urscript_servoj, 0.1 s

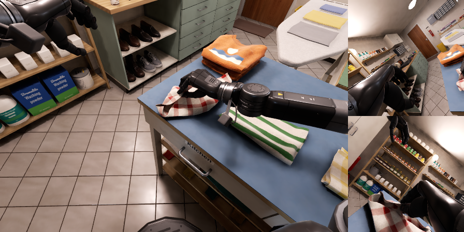R joints 67 74 -78 122 -5 -11 81, 504 -184 924, 53 41 -74, 59 45 67, 0, tips 15 38 126, 22 50 126, 4 50 126, -13 47 122, -28 49 109. L joints 101 47 -73 117 55 -50 48, 534 51 1121, 46 -33 -82, -66 48 -57, 50, tips 15 -14 124, 21 -79 125, 4 -79 125, -13 -80 121, -28 -81 110. Torso joints 228. Base. Head -17 46. Camera 120 -25 1309, 59 -21 -78, -29 -96 3
servoj([1.1639, 1.2921, -1.3585, 2.1334, -0.0803, -0.1887, 1.4183]) # right
rq_move(255) # right
set_thumb([0.015, 0.038, 0.126]) # right
set_index([0.022, 0.050, 0.126]) # right
set_middle([0.004, 0.050, 0.126]) # right
set_ring([-0.013, 0.047, 0.122]) # right
set_little([-0.028, 0.049, 0.109]) # right
servoj([1.7694, 0.8167, -1.2822, 2.0373, 0.9634, -0.8690, 0.8412]) # left
rq_move(122) # left
set_thumb([0.015, -0.014, 0.124]) # left
set_index([0.021, -0.079, 0.125]) # left
set_middle([0.004, -0.079, 0.125]) # left
set_ring([-0.013, -0.080, 0.121]) # left
set_little([-0.028, -0.081, 0.110]) # left
set_torso([0.228])
set_base([0.000, 0.000, 0.0000])
set_head([-0.3001, 0.7969])

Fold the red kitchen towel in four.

servoj([1.2662, 1.3021, -1.4290, 2.1441, 0.0063, -0.1936, 1.3704]) # right
set_thumb([0.017, 0.055, 0.120]) # right
set_index([0.020, 0.040, 0.122]) # right
set_middle([0.004, 0.044, 0.124]) # right
rq_move(121) # left
set_index([0.021, -0.078, 0.125]) # left
set_ring([-0.013, -0.080, 0.122]) # left
set_little([-0.028, -0.082, 0.110]) # left
set_base([0.000, 0.000, 0.0002])
